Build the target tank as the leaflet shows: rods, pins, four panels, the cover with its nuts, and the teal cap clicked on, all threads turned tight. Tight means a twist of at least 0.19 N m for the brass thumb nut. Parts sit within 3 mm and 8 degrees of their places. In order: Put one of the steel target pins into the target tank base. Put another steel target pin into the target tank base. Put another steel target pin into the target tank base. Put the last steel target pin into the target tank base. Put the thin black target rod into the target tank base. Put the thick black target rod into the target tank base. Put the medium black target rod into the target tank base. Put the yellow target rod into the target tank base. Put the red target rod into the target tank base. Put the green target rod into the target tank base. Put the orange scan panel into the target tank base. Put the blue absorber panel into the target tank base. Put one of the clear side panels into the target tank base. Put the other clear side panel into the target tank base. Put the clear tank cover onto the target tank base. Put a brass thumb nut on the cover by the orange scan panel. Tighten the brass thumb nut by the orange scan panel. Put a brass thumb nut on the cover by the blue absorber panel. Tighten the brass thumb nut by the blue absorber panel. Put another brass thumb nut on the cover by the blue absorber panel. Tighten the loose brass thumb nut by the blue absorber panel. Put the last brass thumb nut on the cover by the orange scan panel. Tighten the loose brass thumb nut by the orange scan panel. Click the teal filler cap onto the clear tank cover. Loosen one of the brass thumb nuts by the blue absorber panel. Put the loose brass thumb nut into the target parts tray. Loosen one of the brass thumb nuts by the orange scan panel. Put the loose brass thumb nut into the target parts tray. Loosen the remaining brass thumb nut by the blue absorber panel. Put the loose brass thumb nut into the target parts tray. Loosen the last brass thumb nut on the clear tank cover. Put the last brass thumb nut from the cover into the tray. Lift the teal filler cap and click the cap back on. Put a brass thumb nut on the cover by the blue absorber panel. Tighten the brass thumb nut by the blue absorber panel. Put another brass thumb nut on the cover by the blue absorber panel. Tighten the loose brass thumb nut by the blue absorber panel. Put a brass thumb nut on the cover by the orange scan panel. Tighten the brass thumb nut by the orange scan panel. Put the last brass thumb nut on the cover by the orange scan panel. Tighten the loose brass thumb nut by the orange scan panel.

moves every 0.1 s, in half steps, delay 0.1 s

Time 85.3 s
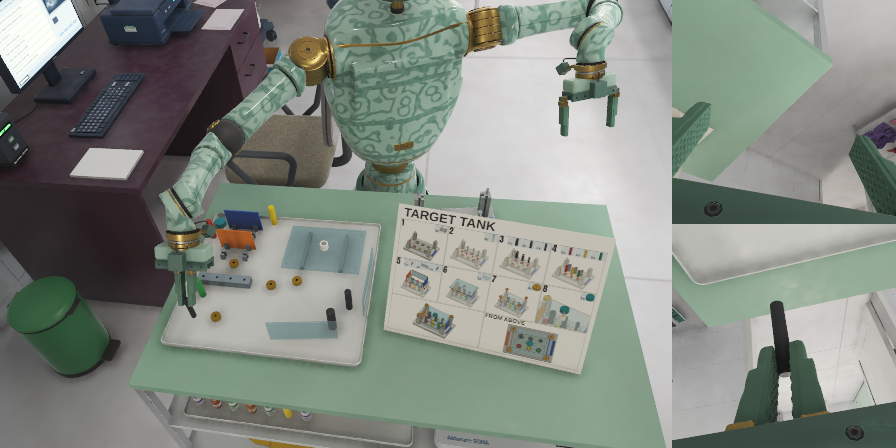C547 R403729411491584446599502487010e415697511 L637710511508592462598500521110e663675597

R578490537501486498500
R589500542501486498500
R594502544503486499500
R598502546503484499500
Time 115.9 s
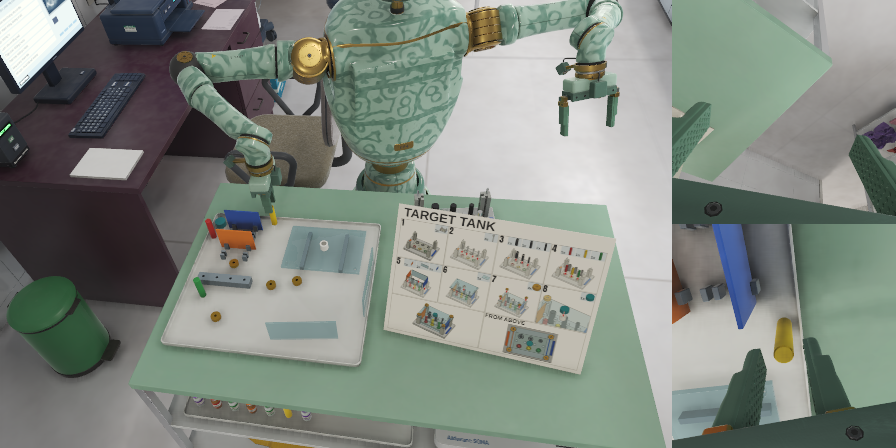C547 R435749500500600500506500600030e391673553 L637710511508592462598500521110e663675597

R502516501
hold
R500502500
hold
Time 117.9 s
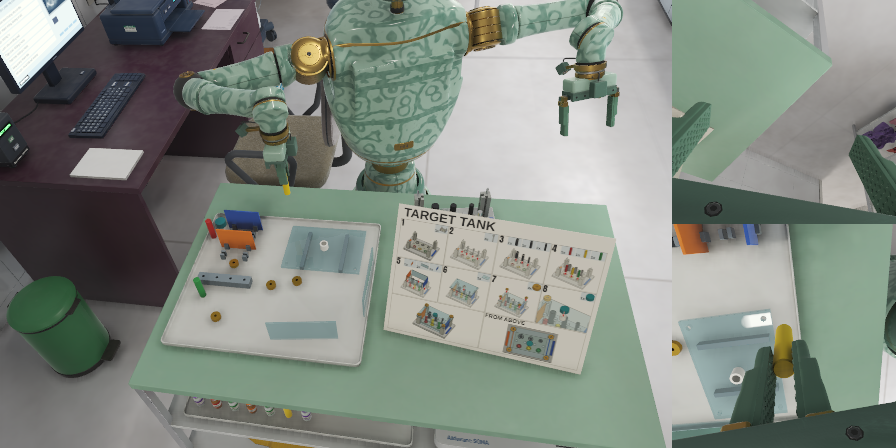C547 R452723497500600500506500600014e393681542 L637710511508592462598500521110e663675597

R608498476e570532386
R609498479e574502399
R609498479501500498500e579490407
R607500478501500498500e583488418
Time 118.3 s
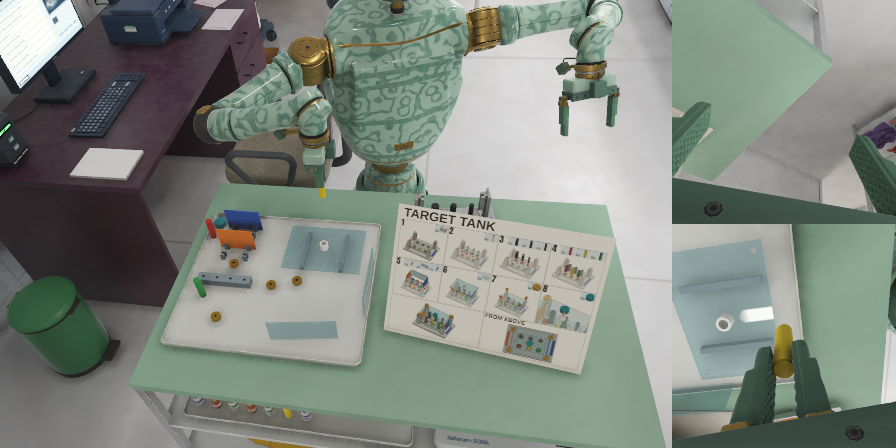C547 R475723492499600500506501600014e408690517 L637710511508592462598500521110e663675597

R609500479e589492425
R609498479e595498434
R607500478e598502444
R607500478501500498500e601502452
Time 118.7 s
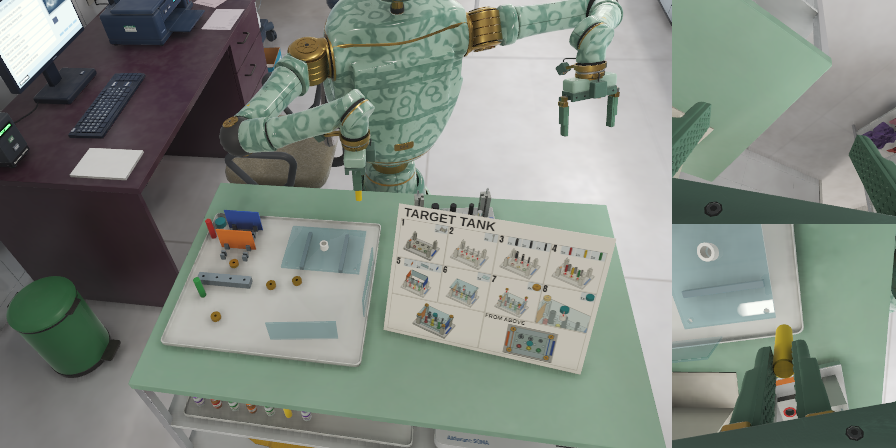C547 R498723487498600500506500600014e428688500 L637710511508592462598500521110e663675597

R607500478e602502461
R607500478e602502470
R608500476e605502477
R610500477e608504485
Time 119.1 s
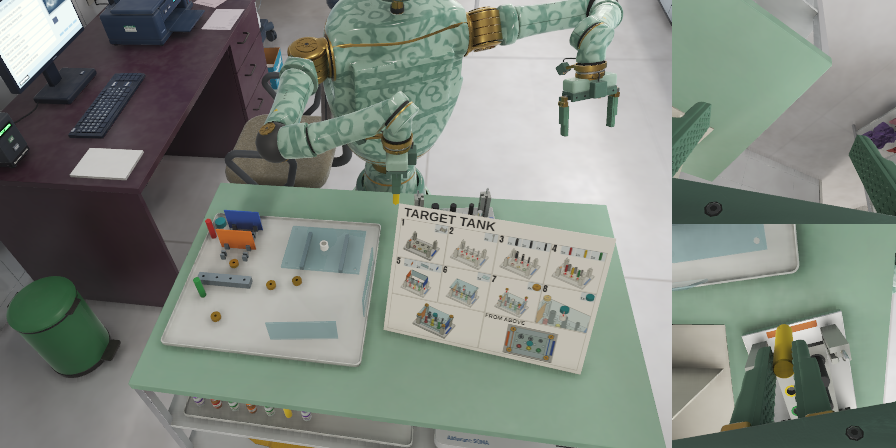C547 R521723482498600500506500600014e450688491 L637710511508592462598500521110e663675597

R608500476e607504494
R604500479e603504503
R597508481e598510509
R581518483e583518514
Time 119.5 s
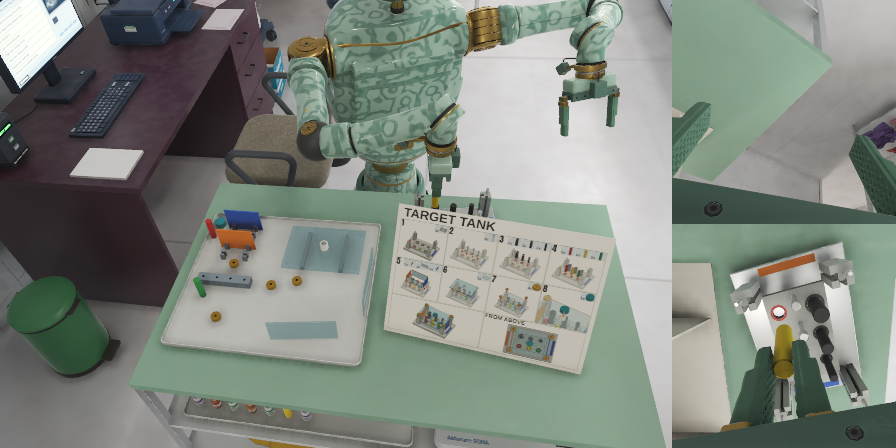C547 R544723477498600500506500600014e474687490 L637710511508592462598500521110e663675597

R557536488e559534514
R531556494e531548513
R512570497e512558512
R503570499e502558512
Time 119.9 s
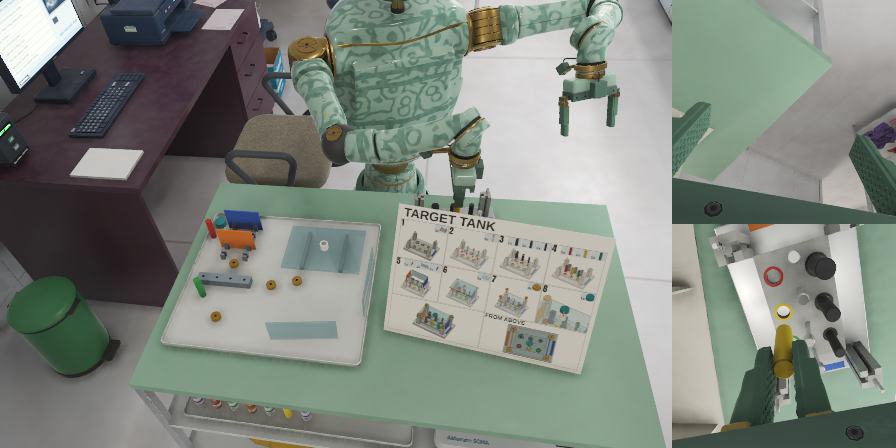C547 R555732475498600499506501600014e488693493 L637710511508592462598500521110e663675597

R500564500
R498550499
R498530499
R498512499
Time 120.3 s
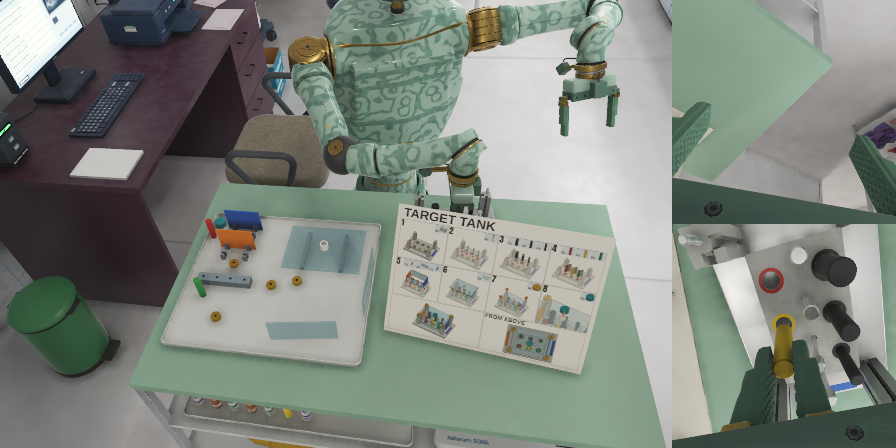C547 R555744475499600500506501600014e488703495 L637710511508592462598500521110e663675597

hold
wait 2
R498506504
R497512503
R497514501
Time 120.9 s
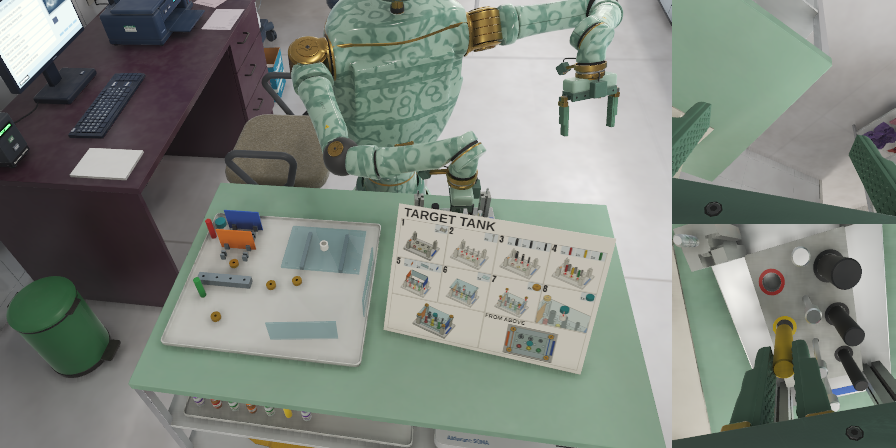C547 R555746475499600499506501600014e487705495 L637710511508592462598500521110e663675597

R497510501
R499506502
hold
hold
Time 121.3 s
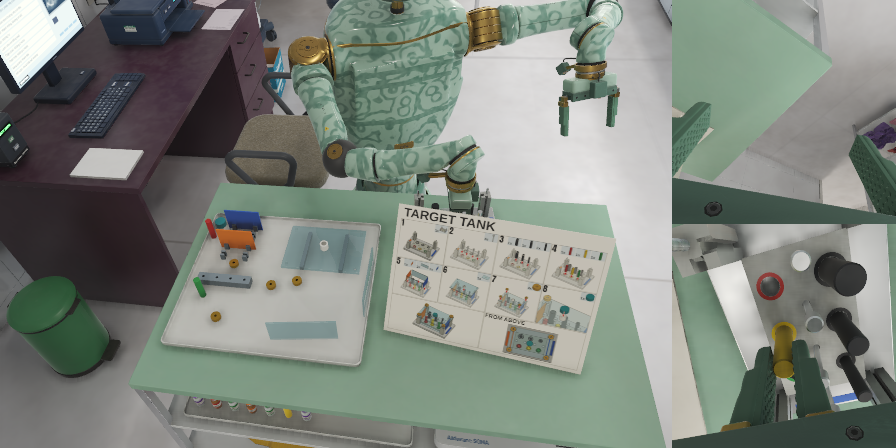C547 R555748475499600499506501600014e487706496 L637710511508592462598500521110e663675597

hold
R500502500
R500506500
R499508502
R499506502498500499510
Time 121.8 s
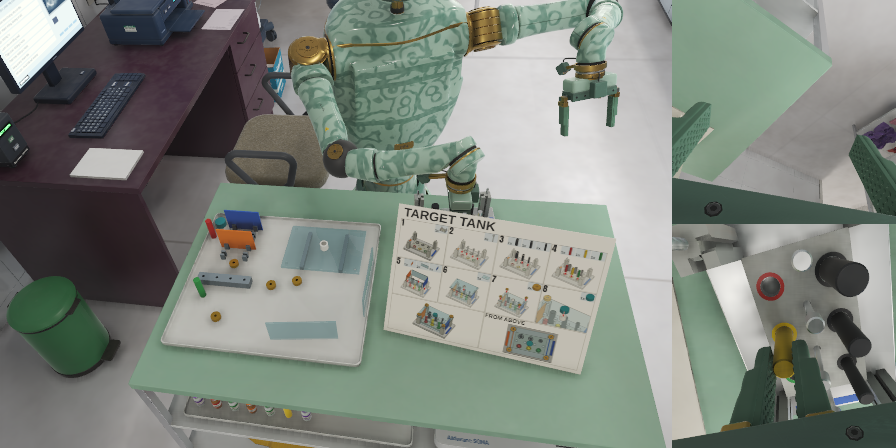C547 R555749475499600500506501600014e487707496 L637710511508592462598500521110e663675597

R500504500498500499508
hold
hold
R499496502
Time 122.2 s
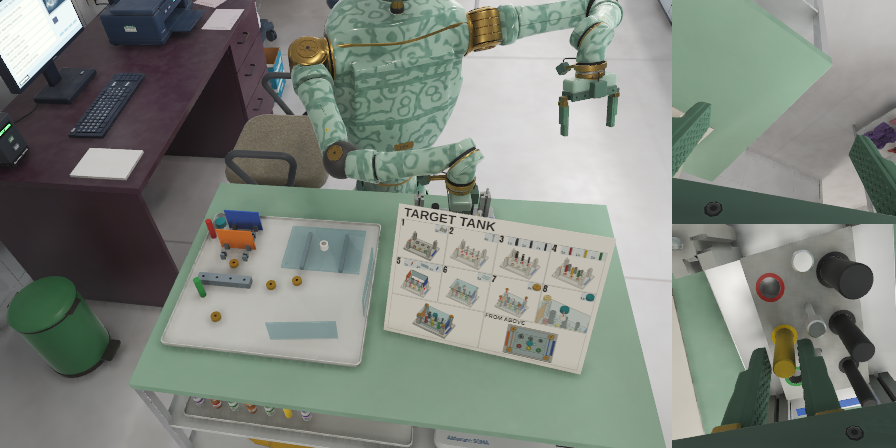C547 R555750475499600499506501600022e487708496 L637710511508592462598500521110e663675597

R497482501
R497466501
R499448502
R495438502502500501508
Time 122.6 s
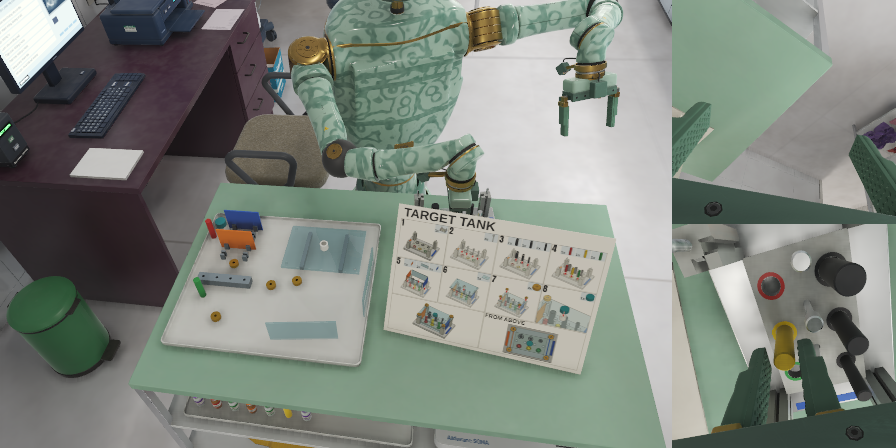C547 R554747475499600499506501600022e486705495 L637710511508592462598500521110e663675597

R474444504
R452462506500502500500e454480485
R430482507e431496488
R414494509500502500500e413502491
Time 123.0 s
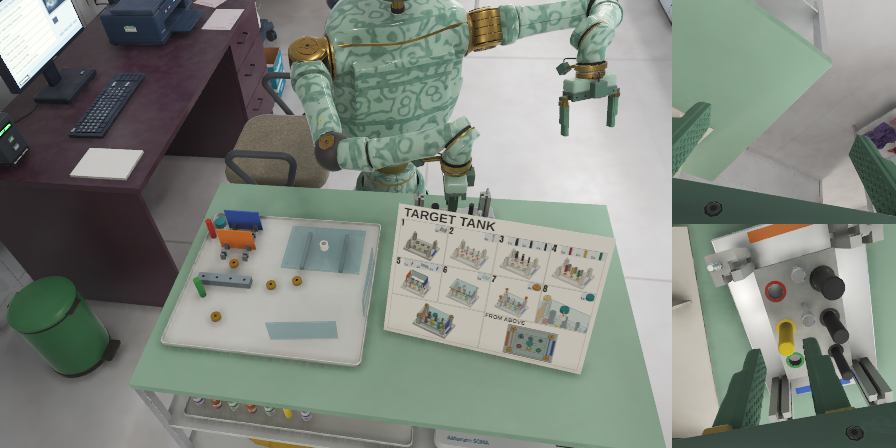C547 R549736476499600499506501600030e481698492 L638710511508592462598500521110e663675597

R399500511502504501500e399502496
R394502514e396502504
R392500513502502501500e395500512
R391500512502504501500e396500519
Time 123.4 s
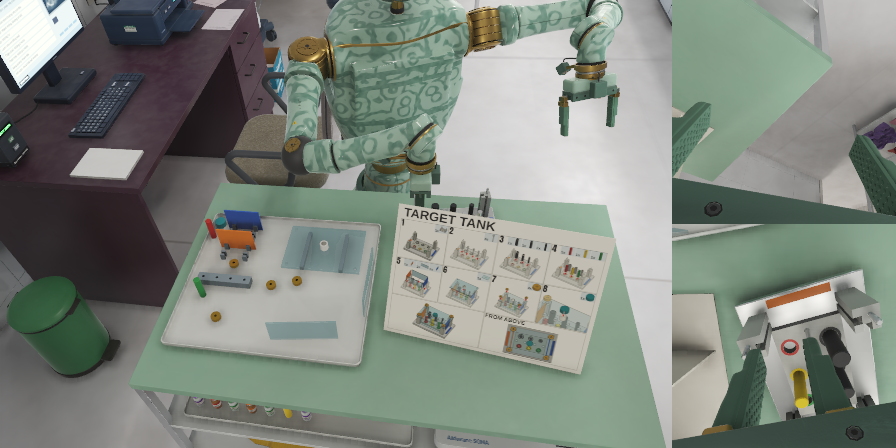C547 R529735478500600499508501600030e461698491 L637710511508592462598501521110e663675597

R391502512e399500527
R391502512501502503500e401498534
R392502513501504503500e404498542
R392500513e403496550
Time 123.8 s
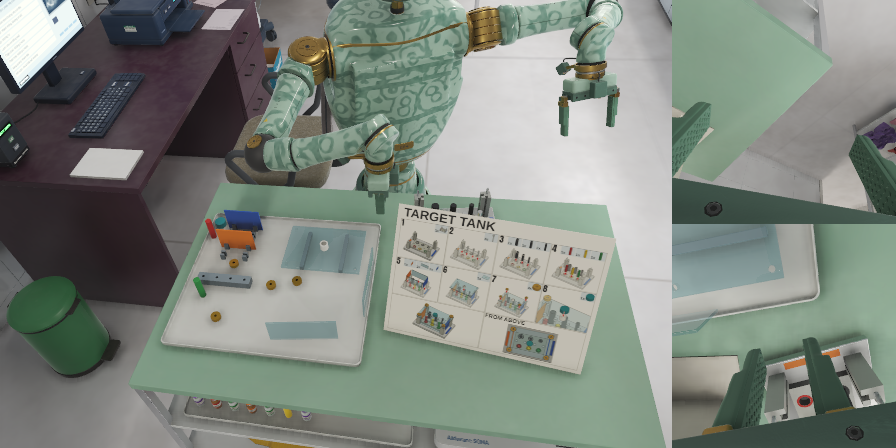C547 R506735480500600499511501599030e438699497 L637710511508592462598500521110e663675597

R391500512502504501500e406496558
R391502512
R391502512499504502500
R391500512
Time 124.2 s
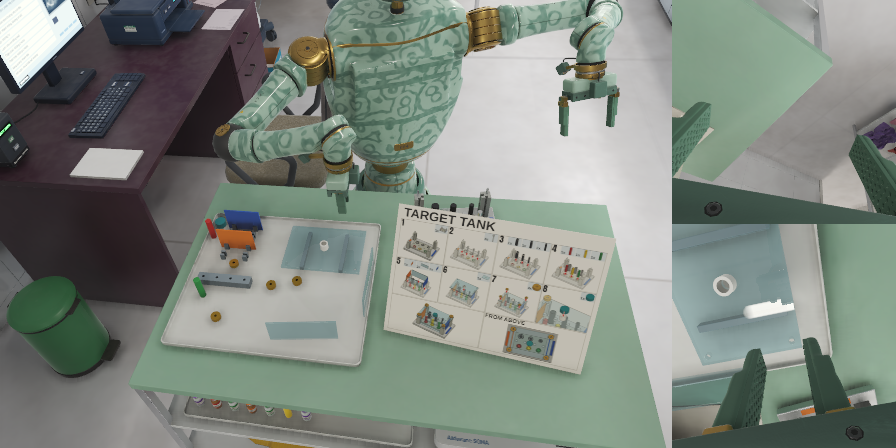C547 R483735483500600500513500599030e418698509 L637710511508592462598500521110e663675597

R393500511
R393500511502504501500
R393500511
R391498510499504502500
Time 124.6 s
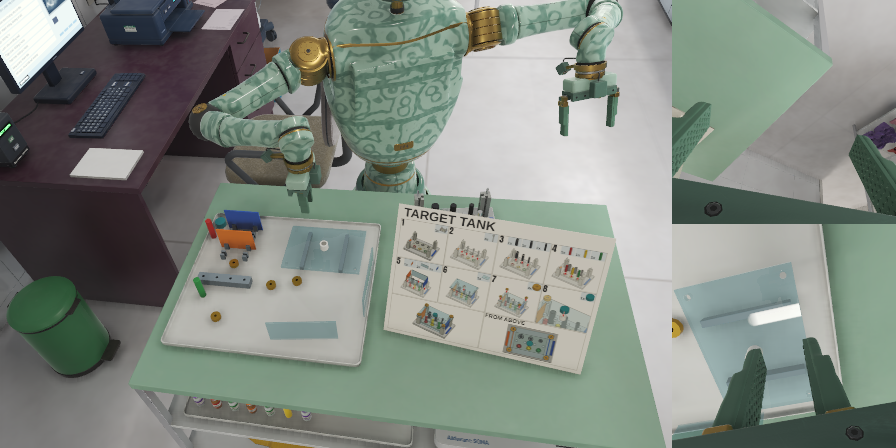C547 R460735485500600500516500599030e402693526 L637710511508592462598500521110e663675597

R393498511
R393500511500502500500
R393500511500504500500
R393498511
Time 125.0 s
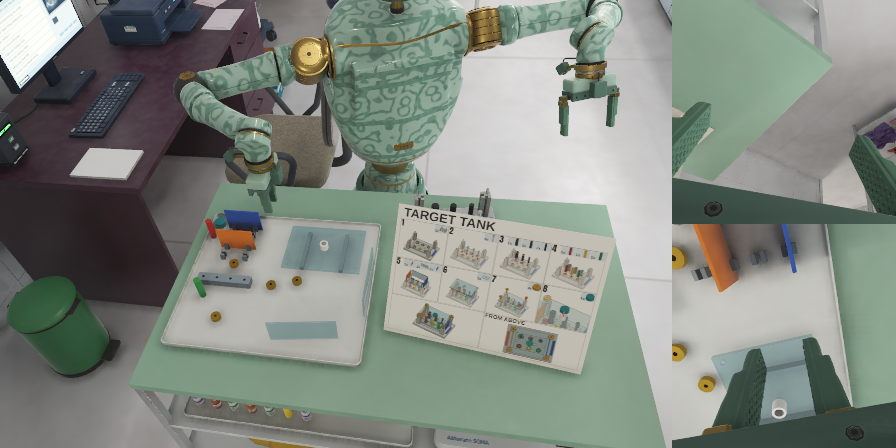C547 R436735487500600500518500598030e392680545 L637710511508592462598500521110e663675597

R393498511499504502500
R395498512
R398500511500502500500
R402504510500502500500
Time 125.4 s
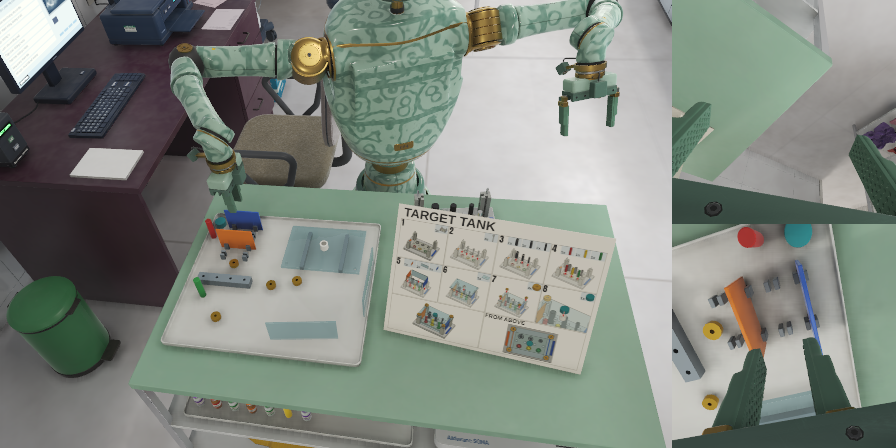C547 R413735490500600500521500598030e391669558 L637710511508592462598500521110e663675597

R421522507499504502500
R441540505
R466544503
R486536503
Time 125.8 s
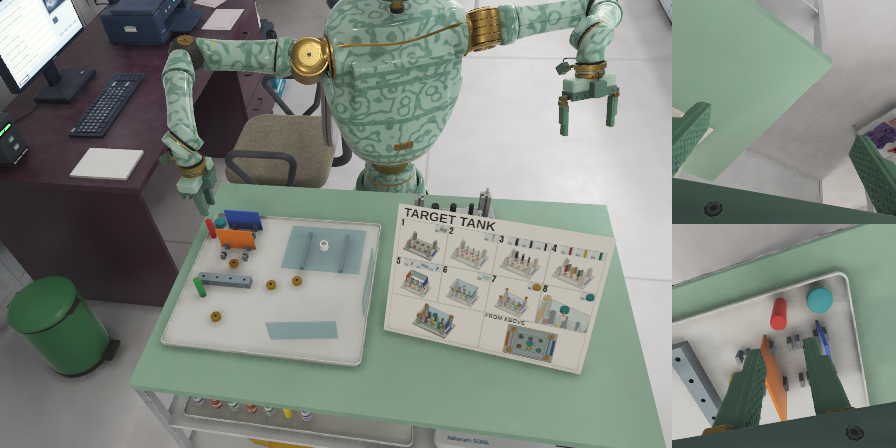C547 R396740491500600500523500597030e391667561 L637710511508592462598500521110e663675597

R497520501
hold
hold
hold
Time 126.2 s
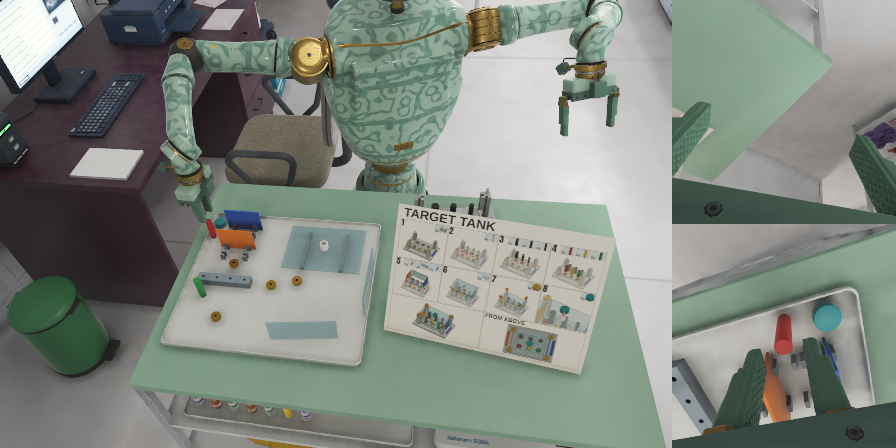C547 R394745492500600500523500597030e390668561 L637710511508592462598500521110e663675597

R500512500
R502528501
R503534499
R500532500
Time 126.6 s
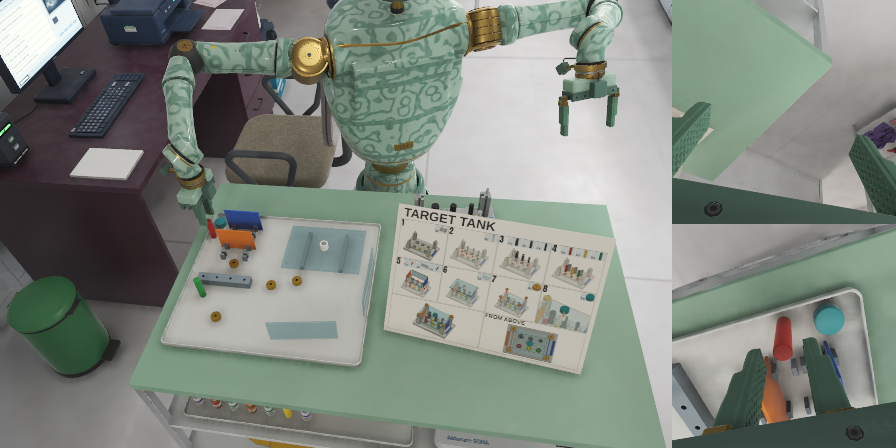C547 R394749492500600500523500597030e390668560 L637710511508592462598500521110e663675597

R500526500
R499518502
hold
hold
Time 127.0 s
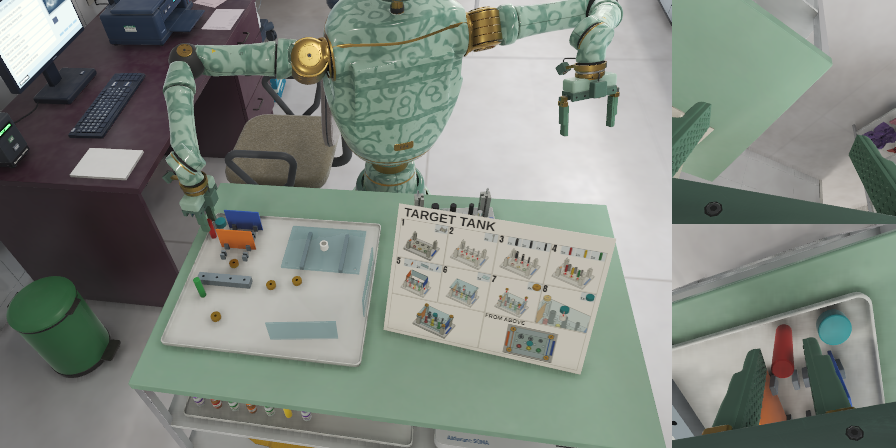C547 R394754492500600500523500597030e390670558 L637710511508592462598500521110e663675597

hold
R500498500500500500469
hold
R500500500
hold
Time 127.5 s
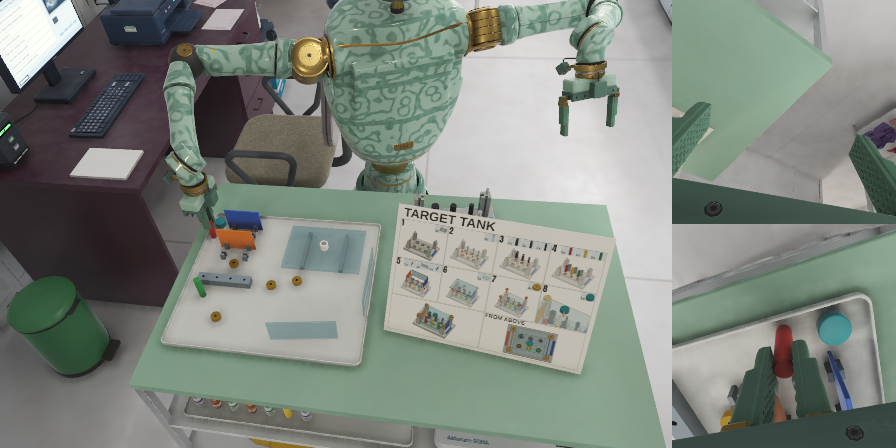C547 R394753492500600500523500597014e390670558 L637710511508592462598500521110e663675597

R500492500
R500478500
R500454500
R501428503e500488520
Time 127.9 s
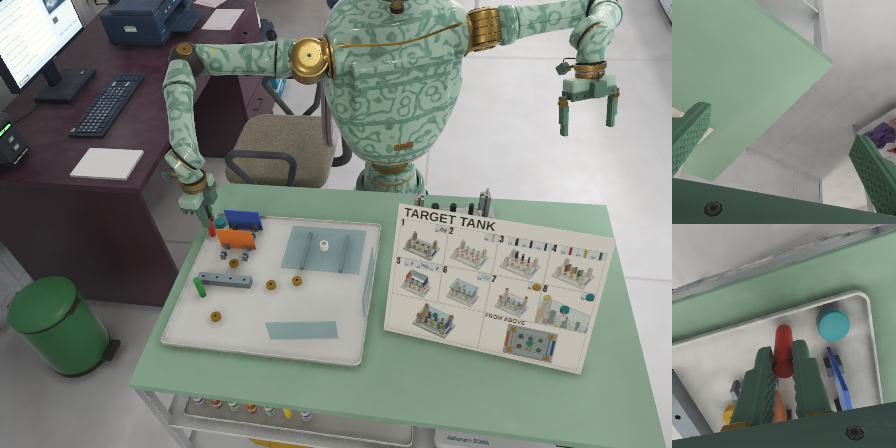C547 R394750491500600500523500597014e390669559 L637710511508592462598500521110e663675597

R501412503
R503406503
R515414500
R538430497
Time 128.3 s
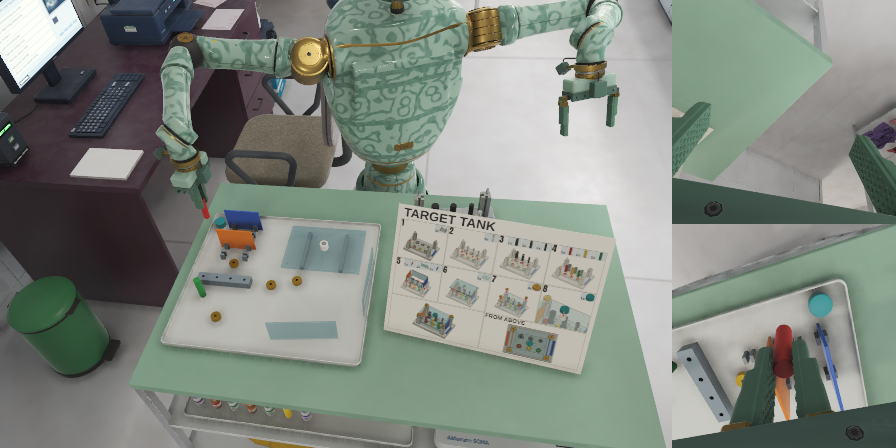C547 R395732492499600500523501597014e391666563 L637710511508592462598500521110e663675597

R561454494
R582478491
R595494491e499520467
R602500491e499532456
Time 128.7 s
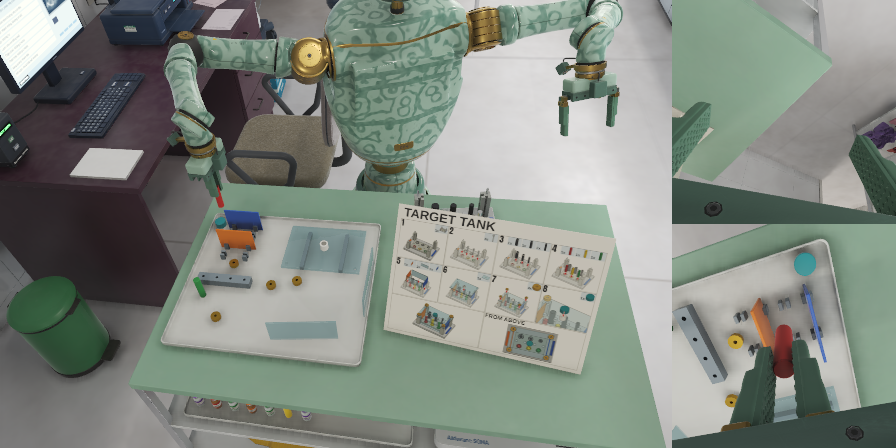C547 R409723490499600500523500597014e391664561 L637710511508592462598500521110e663675597

R604500490501500498500e501542446
R606500491e505560432
R604500490
R604500490501502498500
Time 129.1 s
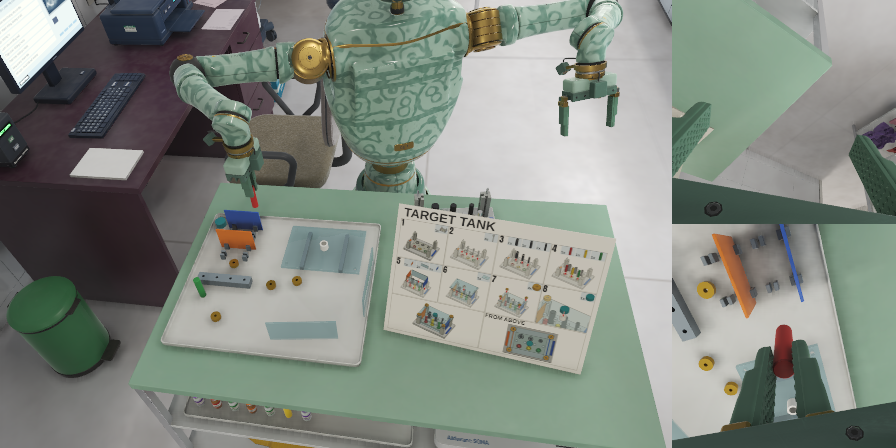C547 R432723488499600500523500597014e391674549 L637710511508592462598500521110e663675597

R604504490
R603500487500500500500
R605498488e553522412
R604498490e552492420
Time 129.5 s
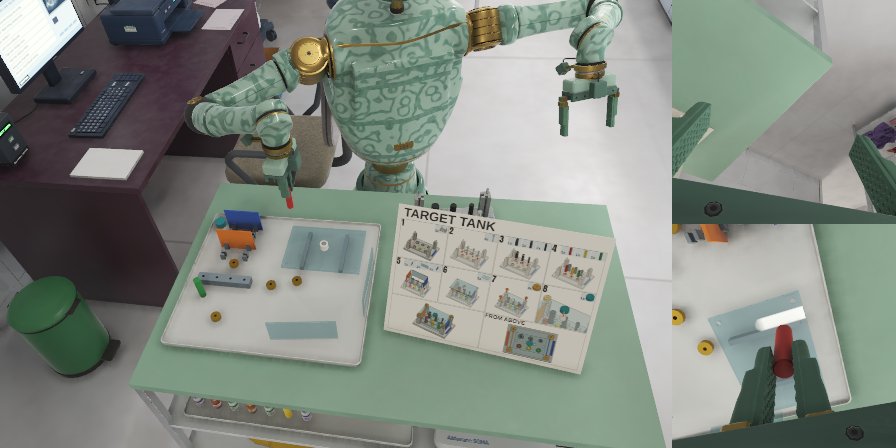C547 R455724485499600500523500597014e400692529 L637710511508592462598500521110e663675597

R606498491e560488421
R607500489501500498500e565490423
R605500488e572488428
R604500490e578492433
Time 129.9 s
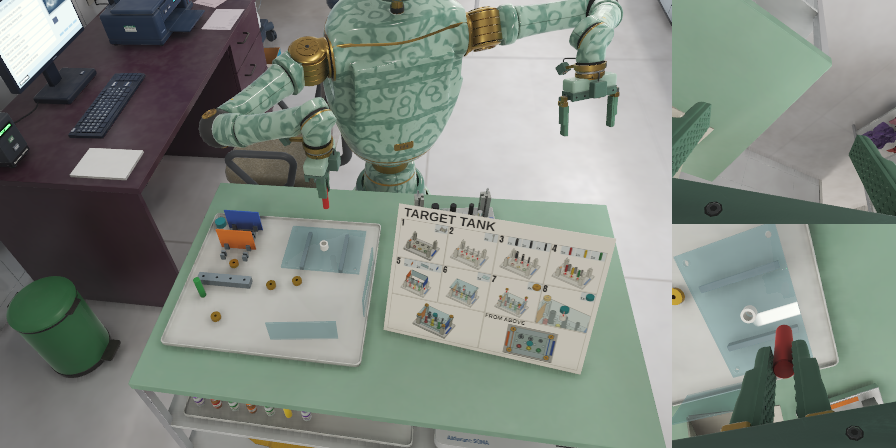C547 R478724482498600500522501597014e413690512 L637710511508592462598500521110e663675597

R604500490501502498500e584498440
R606500491e591500445
R605500488
R605502488
